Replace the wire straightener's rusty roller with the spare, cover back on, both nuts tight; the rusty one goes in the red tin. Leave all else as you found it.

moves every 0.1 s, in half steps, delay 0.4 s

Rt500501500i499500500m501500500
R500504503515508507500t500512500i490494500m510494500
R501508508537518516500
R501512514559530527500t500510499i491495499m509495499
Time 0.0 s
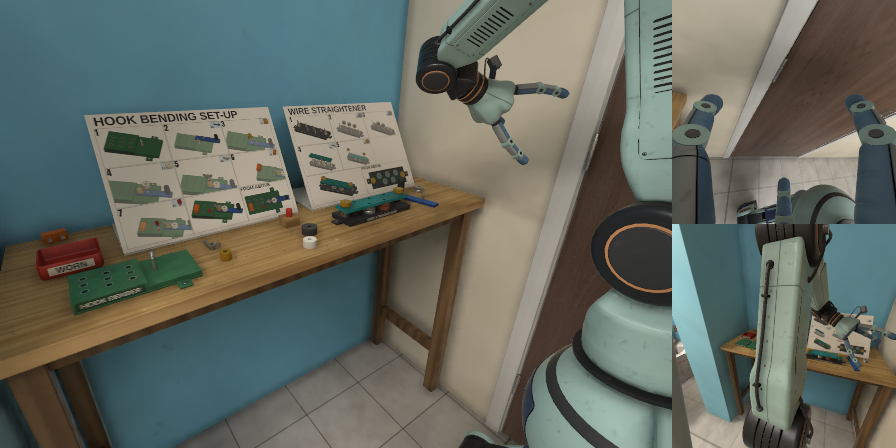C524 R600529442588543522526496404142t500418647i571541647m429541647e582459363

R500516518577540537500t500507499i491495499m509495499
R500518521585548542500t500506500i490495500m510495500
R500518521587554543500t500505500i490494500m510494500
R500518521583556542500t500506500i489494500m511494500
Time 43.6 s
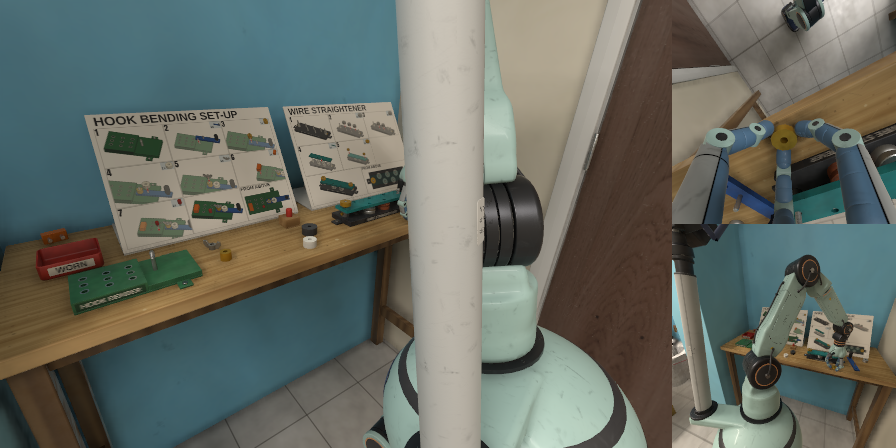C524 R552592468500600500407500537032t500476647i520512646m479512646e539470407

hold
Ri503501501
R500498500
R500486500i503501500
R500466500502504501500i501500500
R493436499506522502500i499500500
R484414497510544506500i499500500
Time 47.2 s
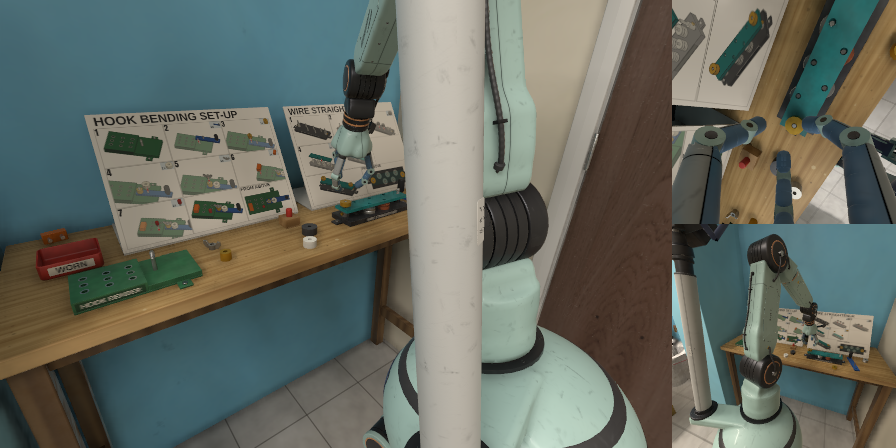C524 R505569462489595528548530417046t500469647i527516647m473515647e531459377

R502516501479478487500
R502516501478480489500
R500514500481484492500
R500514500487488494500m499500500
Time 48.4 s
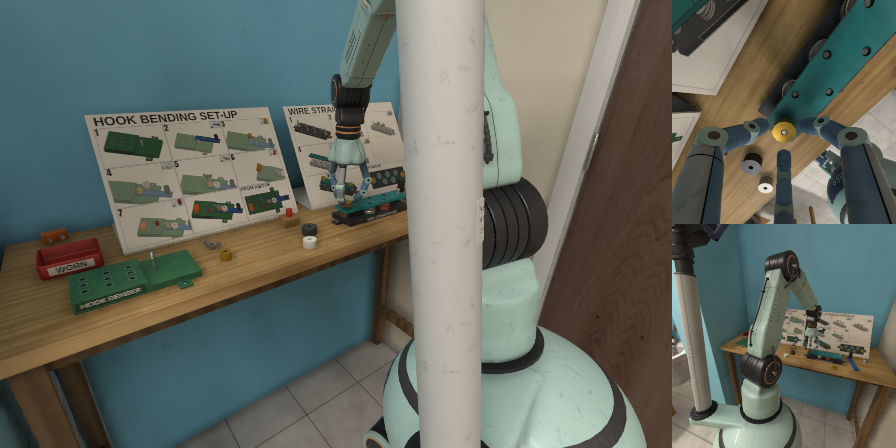C524 R506580462500600500569500428041t500472647i525515647m475514647e525466394

hold
R500500500500500500500
hold
hold
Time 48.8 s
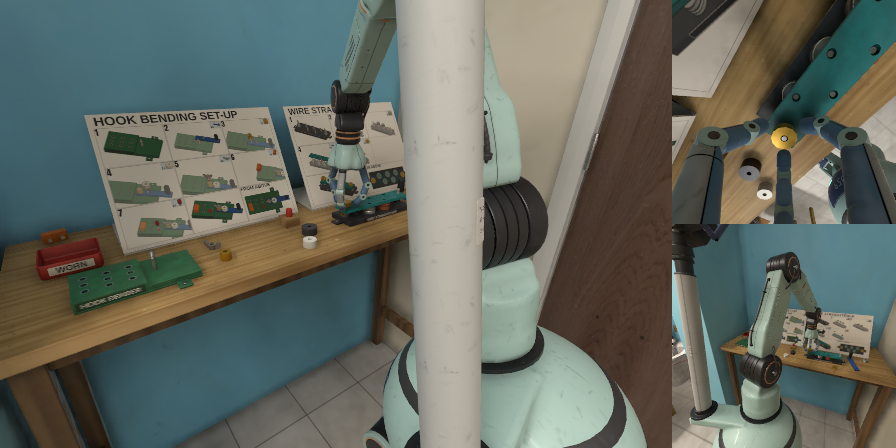C524 R506582462500600500570500428041t500472647i525515647m475514647e525466396

Rt500505500i496497500m504498500
R500498503
Rt500505500i496497500m504498500
Rt500505500i495498500m504497500
Rt500505500i495498500m504497500
Rt500505500i495498500m504498500
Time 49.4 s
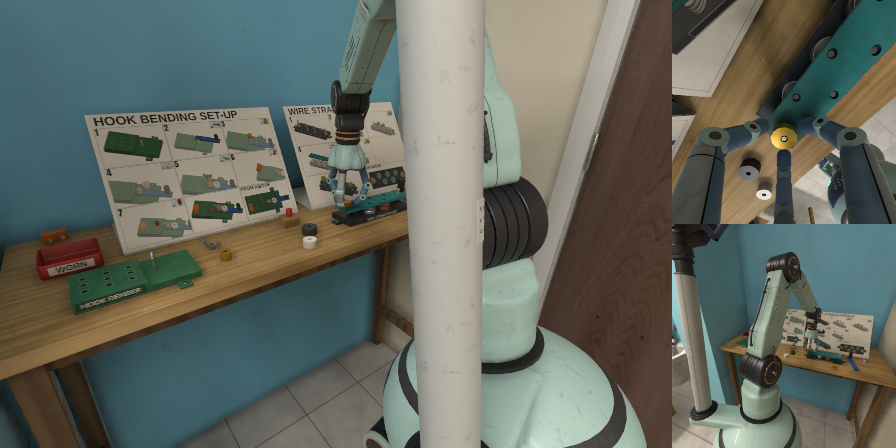C524 R506582462500600500570500428037t500474647i523513647m477513647e525466396

Rt500500499i495497500m501500500
R500500500500496500500t500505498i493496497m507496497
R500500500500484500500t500515493i482489489m519489489
R500500500500468500500t500520490i478487485m524486485
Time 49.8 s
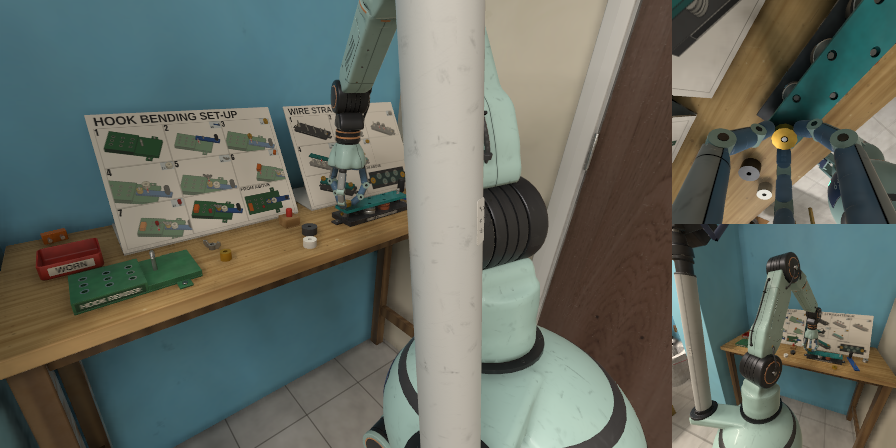C524 R506581462500600500570500428026t500480647i518511647m481511647e525466396

R500500500500452500500t500518491m523488486
R500498500500440500500m523489487
R500498500500428497500i480486487m523490487
R500498500500420497500
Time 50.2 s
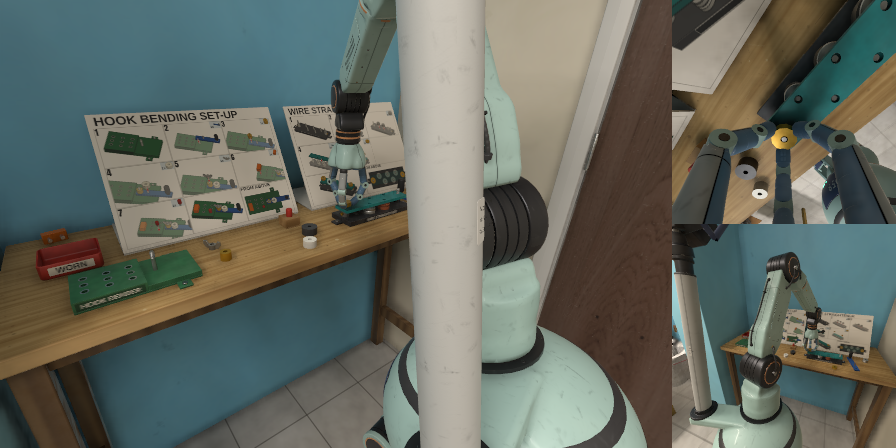C524 R506582462500600500576500435023t500481646i516510647m482509646e525466396

R501498498500404500500t500518491i479485486m525490486
R501498498500392500500t500521489i476483483m528488483
R500498500500386497500t500523488i473482480m530487481
R502498501500382497500t500524486i472482478m531486479
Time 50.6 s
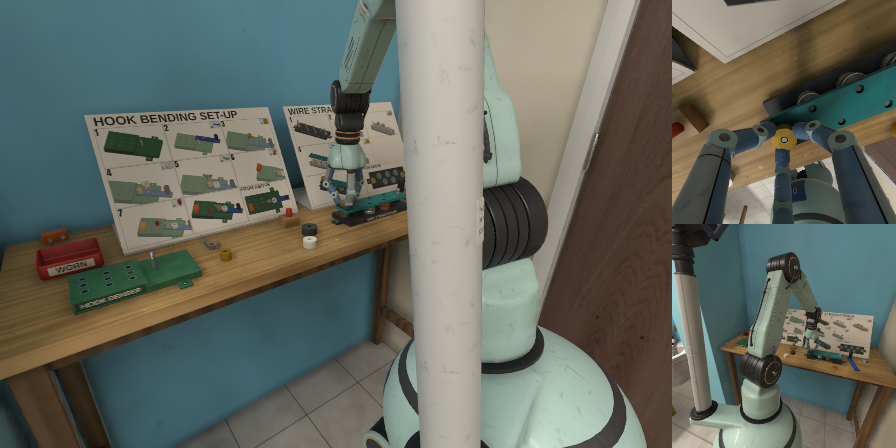C524 R506582462500600500598500478022t500482646i516510646m481509646e525466396

R502498501501382498500
R502498501501386498500
R502498501500382497500
R500498503500382497500
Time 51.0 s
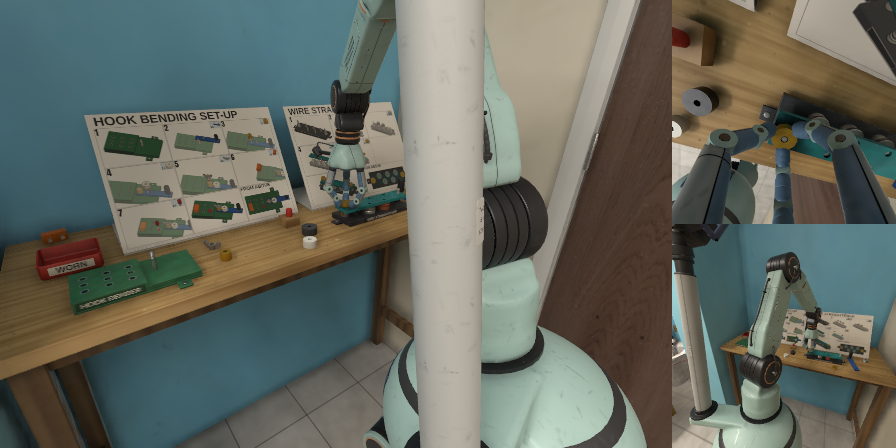C524 R506582462500600500575500566022t500482646i516510646m482509646e525466396

R500498503501384498500
R500498503501384498500
R500498503500384497500
R500498503500386497500
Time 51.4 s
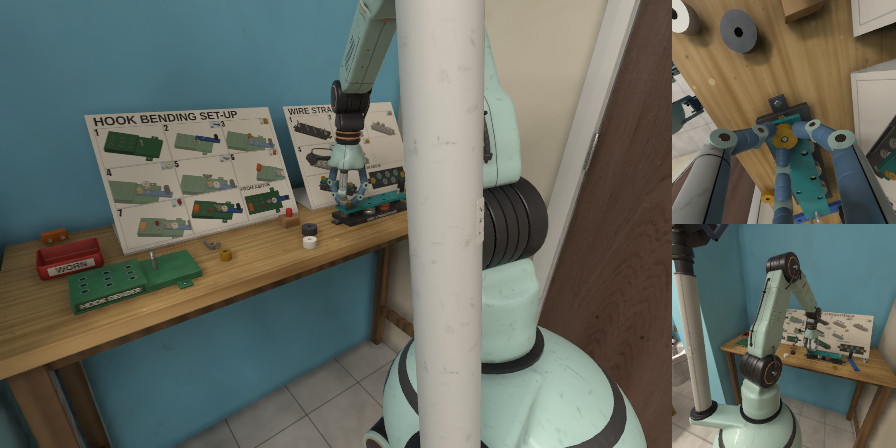C524 R506582462500600500508500600022t500482646i516510646m483509646e525466395

R499498502501382498500
R499498502501382498500
R499498502500382497500
R499498502500384497500
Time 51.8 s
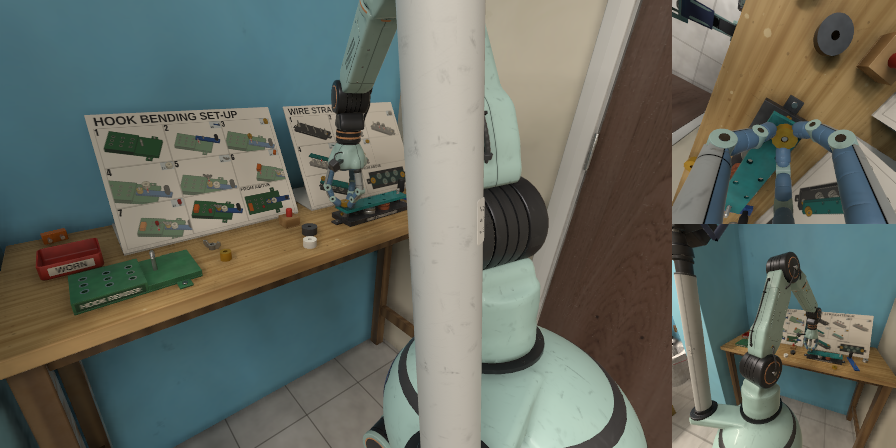C524 R506582462500600500421500562021t500482646i516510646m483509646e525466396

R499498502501384498500t500523487i471481478m531487480
R499498502501382498500
R497498500501384498500
R498498499500384497500
